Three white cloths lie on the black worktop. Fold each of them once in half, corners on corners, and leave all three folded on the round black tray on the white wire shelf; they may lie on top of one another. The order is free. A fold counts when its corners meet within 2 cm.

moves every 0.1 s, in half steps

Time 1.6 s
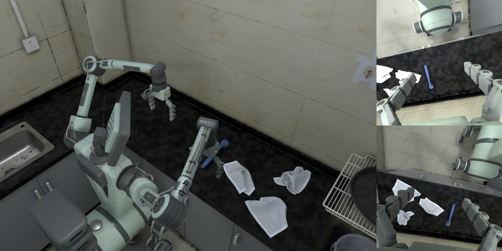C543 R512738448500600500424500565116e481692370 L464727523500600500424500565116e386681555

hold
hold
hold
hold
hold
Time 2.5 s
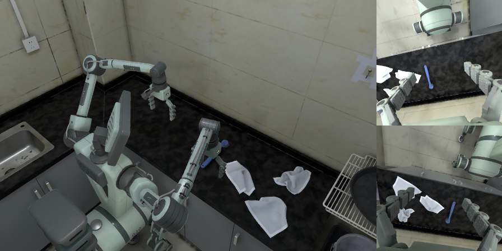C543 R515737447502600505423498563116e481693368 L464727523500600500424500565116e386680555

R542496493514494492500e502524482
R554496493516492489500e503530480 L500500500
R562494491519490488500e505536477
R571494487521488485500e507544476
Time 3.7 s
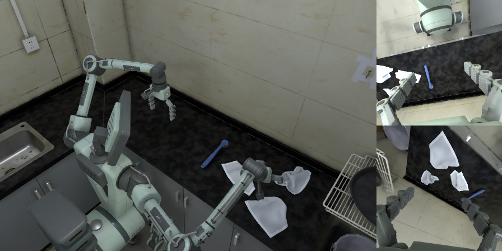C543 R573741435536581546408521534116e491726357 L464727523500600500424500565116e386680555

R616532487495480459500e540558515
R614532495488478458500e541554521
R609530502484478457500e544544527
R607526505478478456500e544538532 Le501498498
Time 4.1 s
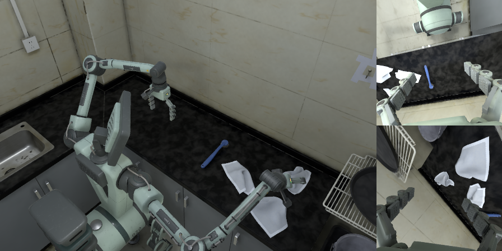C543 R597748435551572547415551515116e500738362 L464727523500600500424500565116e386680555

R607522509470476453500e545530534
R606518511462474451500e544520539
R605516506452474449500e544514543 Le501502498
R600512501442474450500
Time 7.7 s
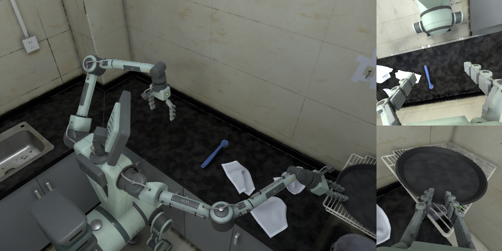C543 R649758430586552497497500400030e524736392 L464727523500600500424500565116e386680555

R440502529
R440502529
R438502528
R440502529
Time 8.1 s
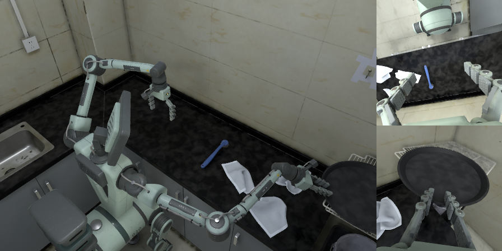C543 R636758436586552497497500400030e520739384 L464727523500600500424500565116e386680555

R449502525
R460498520500500504500
R473478509499500509500
R482456506500500512500
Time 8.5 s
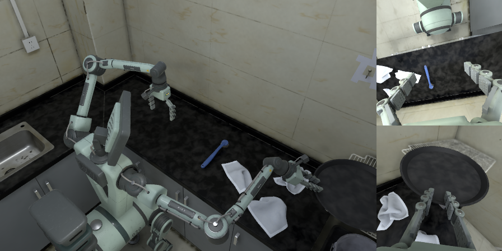C543 R628755440583555497497500400030e518740382 L464728523500600500424500565116e386680555

R487446502501500514500e505476515
R488452500501500514500
R493470500
hold
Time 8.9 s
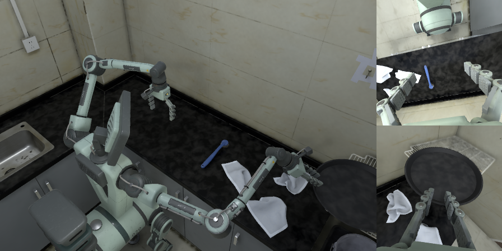C543 R626747440579561497497500400030e520736385 L464727523500600500424500565116e386680555

hold
hold
hold
R498502503509510496500
R496504507519520493503
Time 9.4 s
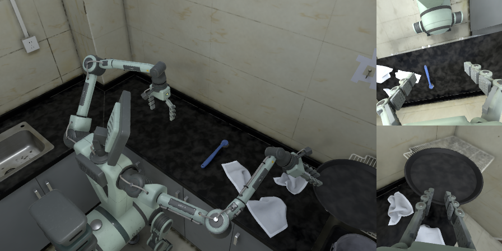C543 R625747440580560496491505400030e520736385 L464727523500600500424500565116e386680555

R492506509527530486500
R488508512535538482506
R487510513541540479500
R489510514545540476500
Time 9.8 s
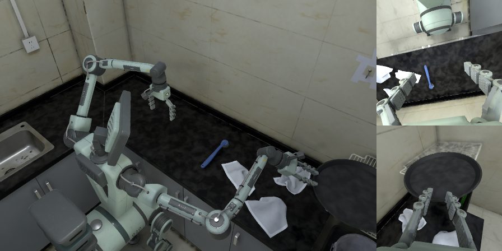C543 R623749443586550488468534412036e520738384 L464727523500600500424500565116e386680555

R489510514546538474500
R489508514546536474505
R489508514547534473500
R489510514548534471500
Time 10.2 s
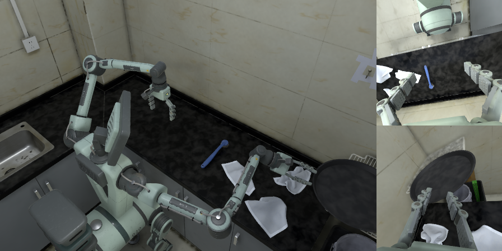C543 R620751446591537479458569441041e521738386 L464727523500600500424500565116e386680555

R489512514549530469500
R489510514549526467505e506496513
R487510513549524467500
R489510514550522465500
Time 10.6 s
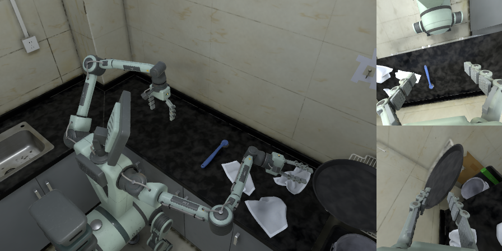C543 R618753449593522472471593479046e523738389 L464727523500600500424500565116e386680555

R493522512546518463500
R496532510537514462500
R509542501520506468500
R526546492503502476500
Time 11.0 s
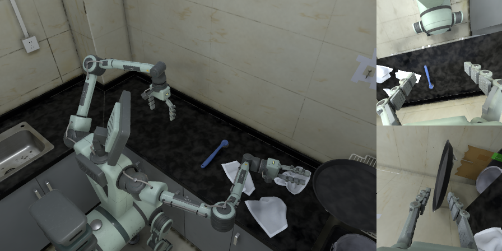C543 R619760450595504468496600501046e525740394 L464727523500600500424500565116e386680555

R542530486497500486500
R550510484
R551498482
R551498482e504494512
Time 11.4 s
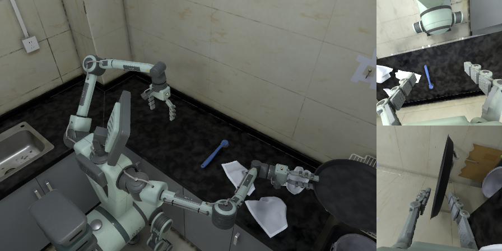C543 R630763447595499468501600500046e527742397 L464727523500600500424500565116e386680555

R548500483e504492512
R542498486502500501471
R523498493
hold
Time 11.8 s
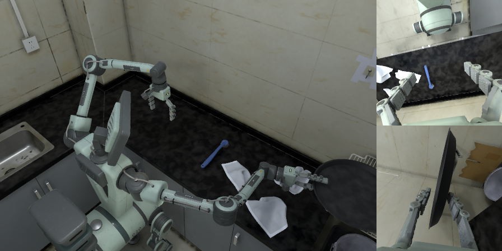C543 R637763444595500468501600500046e528741400 L464727523500600500424500565116e386680555

hold
R501500498
R501500498
hold
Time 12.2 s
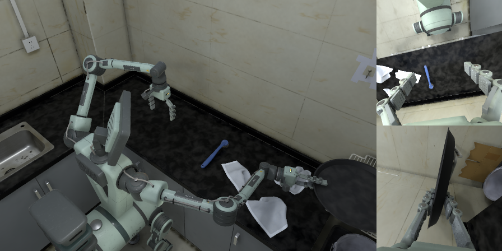C543 R637764444595501468499600500023e527741400 L464728523500600500424500565116e386680555

hold
hold
hold
hold
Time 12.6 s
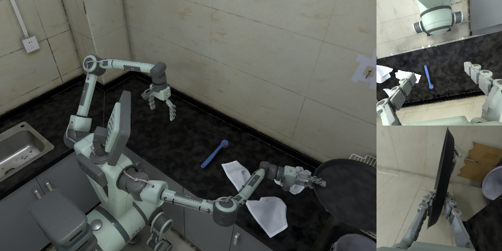C543 R637763444595502468498600501021e527741399 L464728523500600500424500565116e386680555

hold
hold
R498494499
R497492501
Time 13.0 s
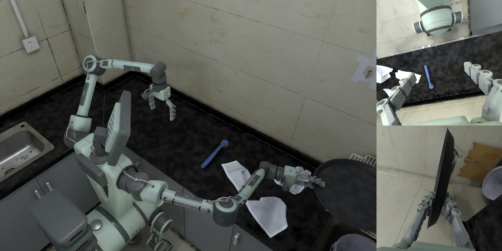C543 R637763444595502468498600501020e527741399 L464728523500600500424500565116e386680555

hold
hold
hold
R500478500497500493500 L482508517500498500497
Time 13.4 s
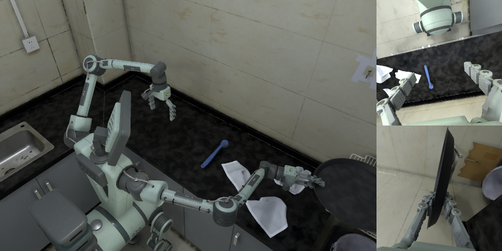C543 R637763444595502468498600501020e527741399 L464728523500600500424500565116e386680555

R496458502496498491500 L463516538498494499492
R474450512498492492500 L445522558498490499500
R450454523499484494500 L435526568499490497487e423524542
R431464533499476497500 L430530572499490497500e413528538
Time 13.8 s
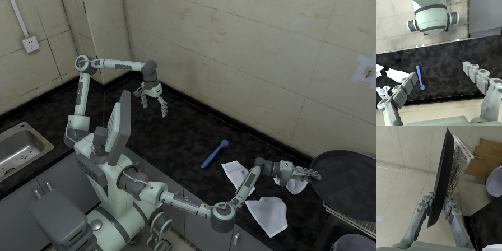C543 R629753448597501477499600500020e525740393 L451733536502600499420502559107e373684563

R418468541500472496500 L429530574498488499487e415534535
R410472548500470493500 L428530575497488501500e417540531
R410474548498468492500 L428532575500490500495e419542525
R409484549499468494500 L429532574500490500500e422546520
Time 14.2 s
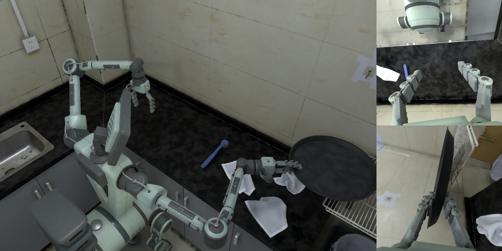C543 R610748458600500501500600500020e517743380 L436740553503600498415504552093e354693571

R409498549500468496500 L431530575500488500495e422548516
R409516552499468497500 L431530575498488499500e424550512
R413530550499470497500 L429530574498488499495e428552507
R415538551501470498500 L429532574500490500500e432550500
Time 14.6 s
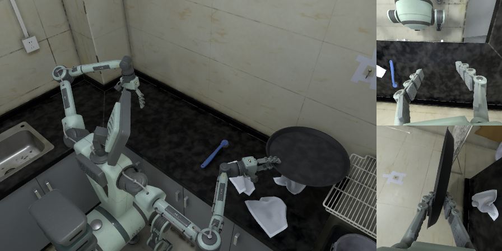C543 R590753469597501525499600499020e511747372 L420747569505600496410506544084e336705573

R415544551501468498500 L430532576499490502494e438550497
R416542549500468496500 L431530575500488500500e442550495
R417542547501470494500 L431530575500488500495e446550493
R413544545502470497500 L430530576500488500500e451548491
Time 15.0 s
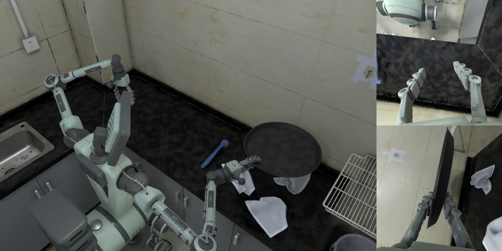C543 R572763479588500548500600500020e506749367 L405754586506600495407507536074e323717572

R414546541500470500500 L430530576498488499495e453546488
R414544534497472501500 L431530575498490499500e461540488
R411546530496472502500 L431530575500490500495
R411548527496470502500 L430530576499488502500
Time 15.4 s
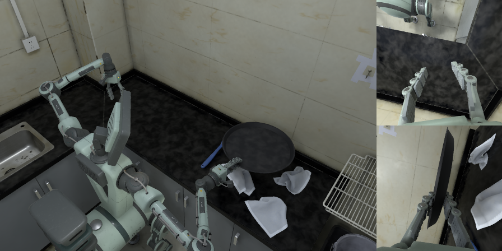C543 R552774487574505567498600496020e503749364 L389761602507600494404509528065e313726570

R412548525496470502500 L430532576499488502495
R412548525499470502500e501490498 L430530576500488500500
R412548525502470501500e513486510 L430530576500488500495
R412548525504470498500e527486521 L430530576500488500500
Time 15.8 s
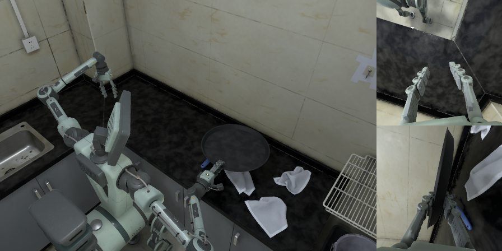C543 R533785492556507583497600494020e502747364 L374768619508599492402510519055e309732568

R412548525507468497500e537490532 L432530576500490500495
R411548527508468495500e545500544 L431530577500490500500
R412548525509472496500 L431530577500488500495
R409544522509472496500 L431530577500488500500
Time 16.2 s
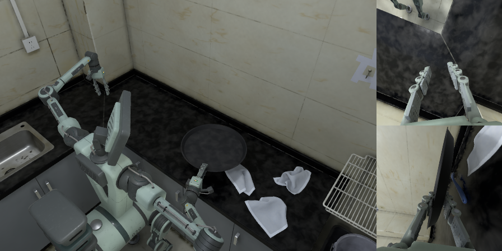C543 R513797498535502594499600498020e511747372 L358776635510599491401511511045e310733568

R405538517507472497500 L431528577500488500495
R402532510504474498500 L435526575500490500500e536482522
R401528505501476498500e519530530 L437526572502490501500e543480526
R399524504503474499500 L449520560502492501500
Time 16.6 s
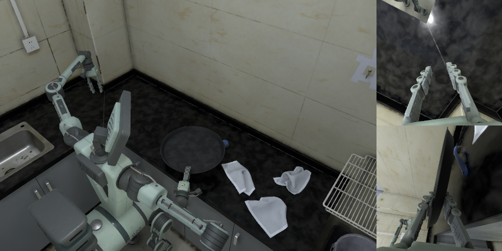C543 R491804500515502599500600498020e517752380 L343782651511599490401511503040e317730573

R398524501504474500500 L467514543502494501500
R405522502506476499500 L485506524
R412526502506480499500e514550542 L498498511503498502497
R435534502506486499500
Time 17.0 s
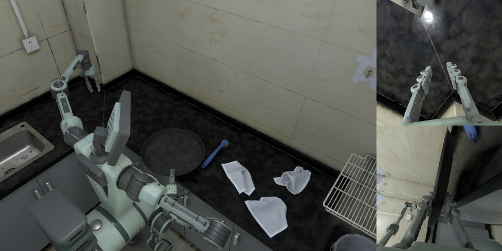C543 R471810500499501600501600499020e520760388 L340783655510599491401510500040e323730576

R457544502504492500500 L502498501
R476544501503496499500
R487538502
R494530501
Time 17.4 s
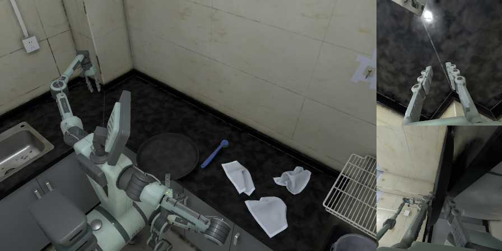C543 R466820500496501600501600499020e522769395 L340783655510599491401510500037e323730576

R497524501
R500512500
R502502501
hold
hold
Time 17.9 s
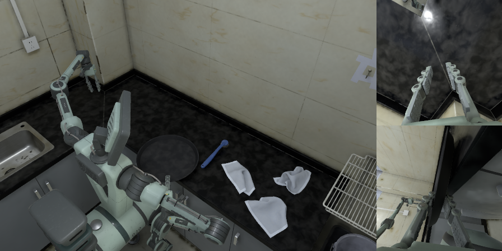C543 R466823500496502600501600498020e522771396 L340783655510599492401510500037e323730576

R500496500506500501500
hold
R500500500503500502526
hold
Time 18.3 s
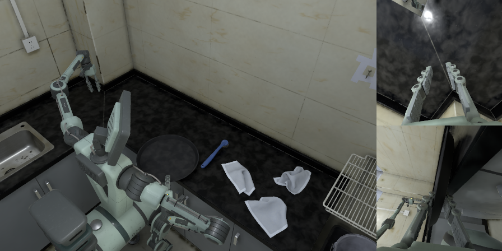C543 R466823500496502600500600498020e522771396 L340783655510599492401510500037e323730576

hold
hold
hold
hold
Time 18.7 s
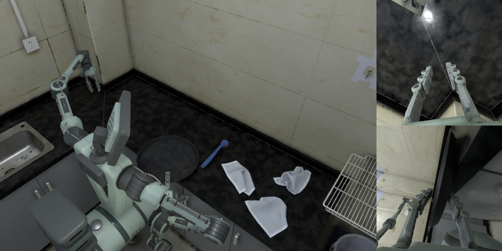C543 R466822501496500600500600500048e522772397 L340783655510599492401510500037e323730576

hold
hold
hold
hold
R500504500
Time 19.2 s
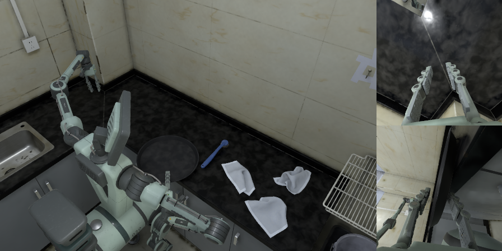C543 R466823500496500600500600500048e522772397 L340783655510599492401510500037e323730576

hold
hold
R503500472
R503498441e485474451
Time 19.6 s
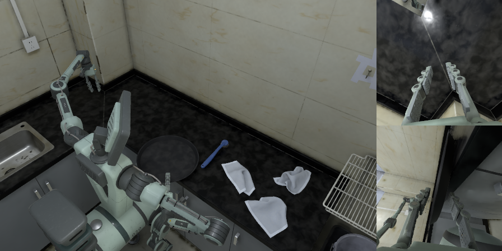C543 R466823496496500600500600500048e521771395 L340783655510599491401510500037e323730576

R506482422506500499500e480458436
R512460420510500499500e476444431
R523424448518502502500e476436436
R539400486522506502500
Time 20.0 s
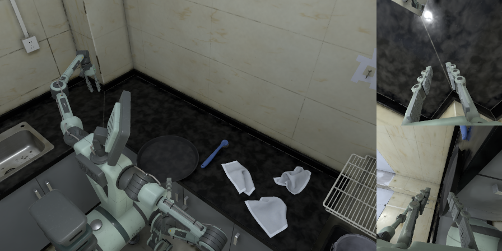C543 R470811483497491600500600509048e516759381 L340783655510599492401510500037e323730576

R572426523509518501500
R606468549492532502500
R620492557486540503500
R623498557489542503500
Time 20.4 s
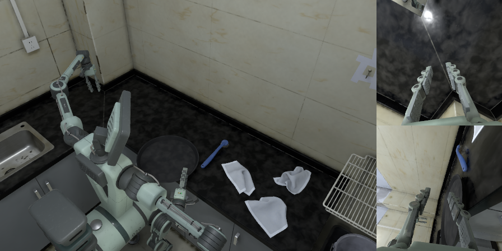C543 R493804493521495598500600505048e515752377 L340783655510599492401510500037e323730576

R625498553491542504500
R626496547490544505500
R631494531485544509500
R634492515478542517500
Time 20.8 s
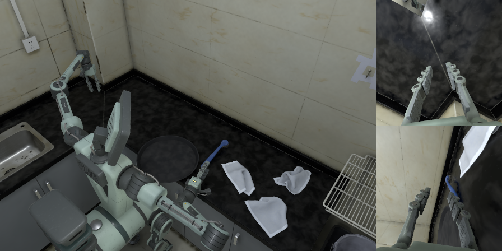C543 R521803501550507586495600495048e518755381 L340783655510599492401510500037e323730576

R633490497475542522500
R625488488471542524500
R615490489465540523500
R603492493462538519500
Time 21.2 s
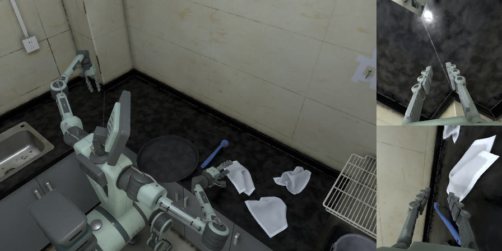C543 R547801499570534563474594477048e518750381 L340783655510599492401510500037e323730576

R577498505456526515497e532498550
R545504518444510515500e537498565
R514504530437492515496e538496572
R485510536437476518500
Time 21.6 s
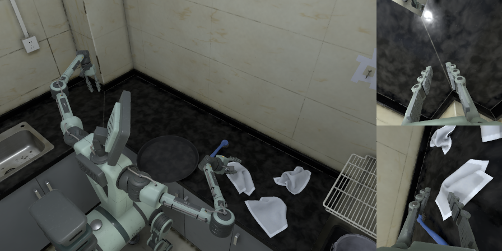C543 R555802503566564540464573442045e525750393 L340783655510599492401510500037e323730576

R472510537444466519500
R471510536447462521500
R472512537450460523497
R471512539454456526500
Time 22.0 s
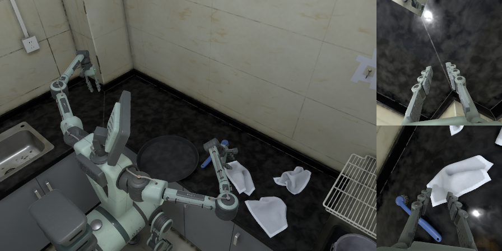C543 R549804512543587526477538410041e530748409 L340783655510599492401510500037e323730576

R471512539458452526500
R472512537462452528500
R474514535465452530497
R474514535469452531500
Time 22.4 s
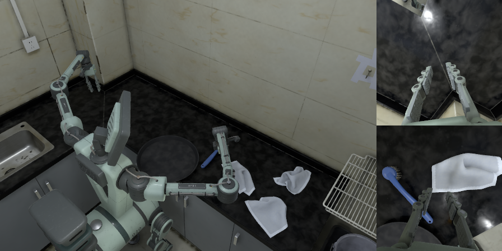C543 R543807520515598510507509401038e533746426 L340783655510599492401510500037e323730576

R478512529476458528500
R485510521485470521500
R490506513492482514500
R496502507497492505500
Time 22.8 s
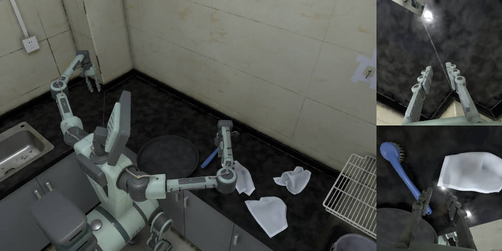C543 R540809524500600500527500404038e533747439 L340783655510599492401510500037e323730576

hold
R500500500
hold
R506512499
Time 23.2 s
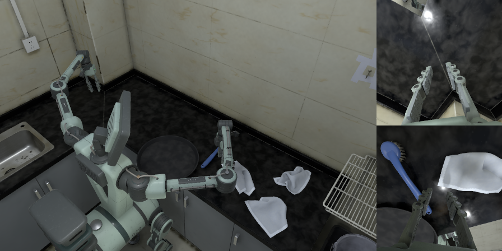C543 R540809524500600500527500404038e533747439 L340783655510599492401510500037e323730576

R515534502e500504504
R520546503
R517542503
R511534502
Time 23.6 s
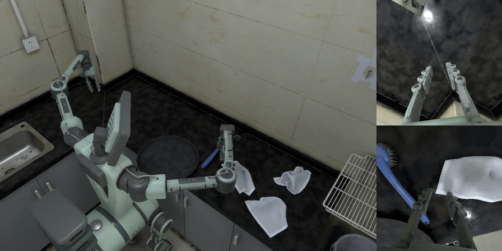C543 R544818525500600500527500404038e532749440 L340783655510599492401510500037e323730576

R504528500
R500518500
R500508500
hold
R500500500500500500481
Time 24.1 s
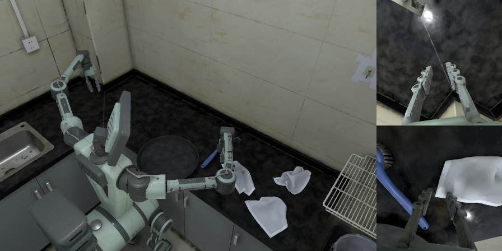C543 R544821525500600500527500404038e532751441 L340783655510599492401510500037e323730576

hold
hold
hold
hold
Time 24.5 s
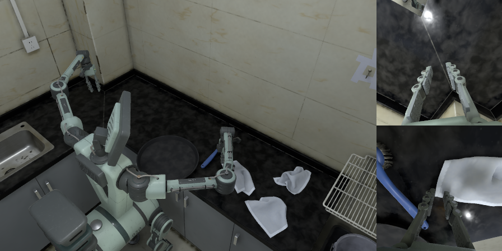C543 R544821525500600500527500404019e532751441 L340783655510599492401510500037e323730576

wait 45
R500502500500500500490
R500502500500500500490
R500502500500500500490
hold
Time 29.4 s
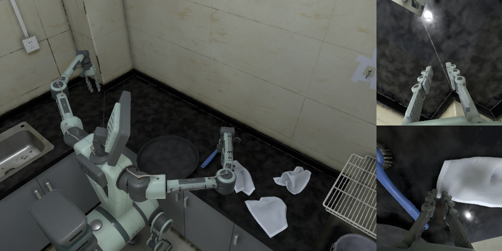C543 R544821525500600500527500404009e532751441 L340783655510599492401510500037e323730576

R500502500500500500493
R500502500500500500495
R500502500500500500495
R500502500500500500495
hold
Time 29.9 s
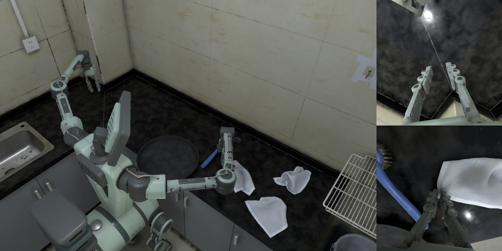C543 R544821525500600500527500404007e532751441 L340783655510599492401510500037e323730576

hold
hold
hold
R494476501506504494500
R490448501512510488500
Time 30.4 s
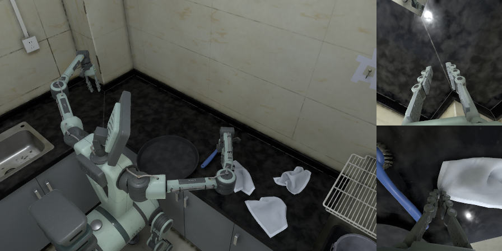C543 R543820525502600502526501403006e532750439 L340783655510599491401510500037e323730576

R485418502519518484500
R482400503525522482500
R479384504530524481500e501460449
R476378504533524480500
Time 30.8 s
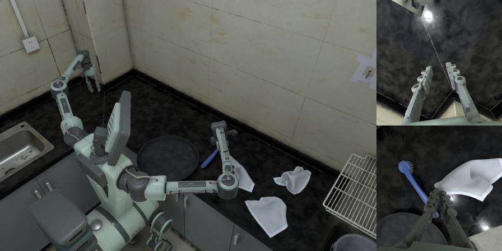C543 R539798525517597519511517402006e533743429 L340783655510599491401510500037e323730576

R476376504535524482500
R475378506536524484500
R468380511538526488500
R455386517539526494500e497468493
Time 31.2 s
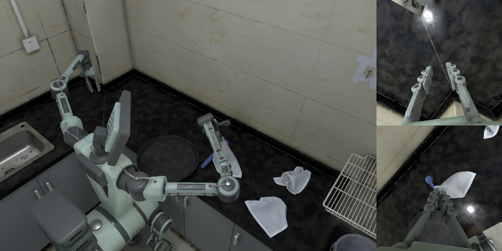C543 R533771527534585540497543410006e532737422 L340783655510599491401510500037e323730576

R437396527540526504500
R420408535540526515500
R407430541538526526500
R397446545534524533500
